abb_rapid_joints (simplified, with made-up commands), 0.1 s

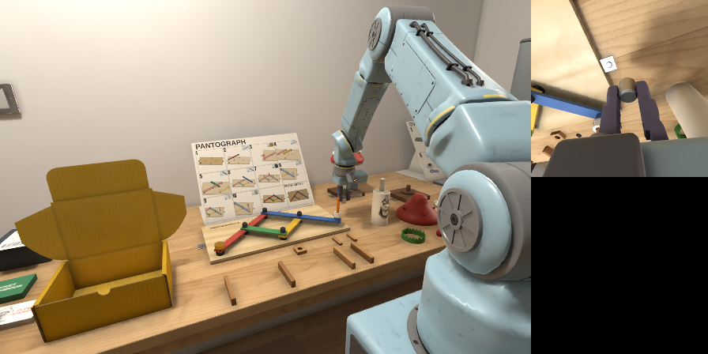R joints 113 49 7 96 -17 32 -13, -117 -544 76, -2 -13 -99, -99 11 0, 18. Torso joints 512. Base. Camera 377 144 403, -30 -91 -29, -94 33 -5
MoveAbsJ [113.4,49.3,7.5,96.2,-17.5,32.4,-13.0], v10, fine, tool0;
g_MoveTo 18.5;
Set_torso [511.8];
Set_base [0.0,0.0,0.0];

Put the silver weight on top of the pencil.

MoveAbsJ [112.6,40.4,7.3,109.9,-12.9,16.8,-6.0], v600, fine, tool0;
g_MoveTo 0.0;
